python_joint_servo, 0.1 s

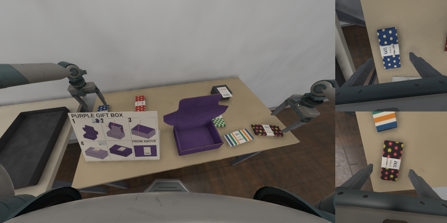R joints 71 82 -84 85 88 -77 -82, 492 -670 115, 0 0 -100, 100 -7 0, 110. L joints 101 57 -124 85 99 -66 36, 627 484 116, 0 0 -100, 20 -98 0, 110. Torso joints 765. Base. Head 0 52. Camera 130 -1 683, 61 0 -79, 0 -100 0
right.servo_j([1.237, 1.427, -1.466, 1.492, 1.541, -1.340, -1.438])
right.gripper.move(0.110)
left.servo_j([1.758, 0.987, -2.166, 1.475, 1.725, -1.145, 0.631])
left.gripper.move(0.110)
torso.move(0.765)
base.move(0.000, 0.000, 0.000)
head.move(-0.001, 0.907)

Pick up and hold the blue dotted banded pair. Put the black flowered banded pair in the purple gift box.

right.servo_j([1.229, 1.422, -1.470, 1.485, 1.541, -1.329, -1.445])
left.servo_j([1.747, 0.985, -2.166, 1.468, 1.724, -1.136, 0.627])
